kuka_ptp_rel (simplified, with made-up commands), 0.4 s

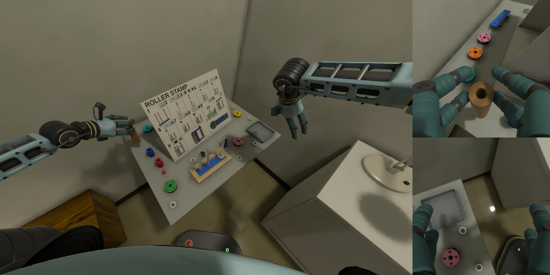R joints 118 34 -123 92 -91 85 27, 552 -258 211, 19 -41 -89, -90 -43 0, 112, tips 19 -66 131, 19 66 131, -19 66 131, -19 -66 131. L joints 101 103 -117 118 -100 21 -90, 505 397 167, 79 -24 -56, -29 -96 0, 23, tips 19 19 131, 19 -19 131, -19 -21 132, -19 21 132. Torso joints 657. Base. Head 7 51. Camera 130 11 591, 62 8 -78, 12 -99 0

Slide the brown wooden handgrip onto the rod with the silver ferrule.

R: PTP_REL {A1 -0.14, A2 -0.16, A3 0.01, A4 -0.31, A5 0.04, A6 -0.03, A7 -0.14}
L: PTP_REL {A1 4.75, A2 4.84, A3 8.28, A4 6.78, A5 20.27, A6 15.59, A7 -19.10}
L: GRIP(22.7)
L: SET_middle({middle_x 0.0, middle_y 1.1, middle_z 0.1})
L: SET_ring({ring_x 0.0, ring_y -0.9, ring_z -0.5})
